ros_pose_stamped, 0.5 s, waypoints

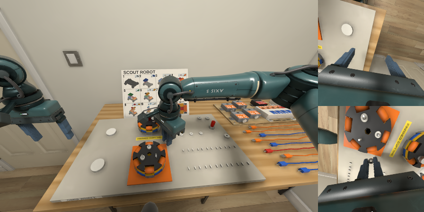R 389 -56 101, 1 0 -100, 86 52 0, 15. L 385 323 157, 0 0 -100, -1 100 0, 90. Base. Head -4 32. Camera 119 -6 425, 84 -6 -53, -7 -100 0
right_pose: {position: {x: 0.3889, y: -0.0558, z: 0.1007}, orientation: {x: 0.492, y: 0.870, z: 0.000, w: 0.004}}
right_gripper: {position: 0.0146}
left_pose: {position: {x: 0.3850, y: 0.3231, z: 0.1575}, orientation: {x: -0.006, y: 1.000, z: 0.001, w: 0.002}}
left_gripper: {position: 0.0900}
base: {forward: 0.0000, left: 0.0000, turn_left: 0.000}
head: {pan: -0.069, tilt: 0.561}

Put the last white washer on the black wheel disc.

right_pose: {position: {x: 0.3484, y: -0.0184, z: 0.1097}, orientation: {x: 0.492, y: 0.870, z: 0.000, w: 0.001}}
right_gripper: {position: 0.0083}
left_pose: {position: {x: 0.3851, y: 0.3231, z: 0.1578}, orientation: {x: -0.006, y: 1.000, z: 0.001, w: 0.002}}
base: {forward: -0.0002, left: 0.0000, turn_left: 0.000}
head: {pan: -0.067, tilt: 0.564}
